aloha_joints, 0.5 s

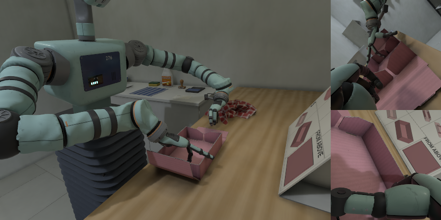R joints 63 51 -71 114 51 -68 77, 493 -79 23, 8 2 -100, 87 49 8, 81, tips 82 -19 65, 18 56 105, 5 130 84. L joints 48 66 -54 90 147 -57 -65, 485 203 25, 5 -34 -94, -12 93 -34, 30, tips 13 -10 91, 13 -68 91, 5 -37 62. Torso joints 231. Base. Camera 746 -498 376, -54 77 -34, 83 55 -8
[0.829, 1.144, -0.942, 1.571, 2.570, -0.988, -1.140, 0.37, 0.013, -0.010, 0.091, 0.013, -0.068, 0.091, 0.005, -0.037, 0.062, 1.107, 0.888, -1.233, 1.987, 0.891, -1.189, 1.342, 1.00, 0.082, -0.019, 0.065, 0.018, 0.056, 0.105, 0.005, 0.130, 0.084, 0.231, 0.000, 0.000, 0.000]

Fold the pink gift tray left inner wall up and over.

[0.811, 1.098, -0.949, 1.543, 2.537, -0.968, -1.160, 0.37, 0.013, -0.010, 0.091, 0.013, -0.068, 0.091, 0.005, -0.036, 0.062, 1.109, 0.880, -1.245, 1.973, 0.898, -1.190, 1.329, 1.00, 0.079, -0.020, 0.069, 0.018, 0.057, 0.106, 0.010, 0.122, 0.093, 0.230, 0.000, 0.000, 0.000]
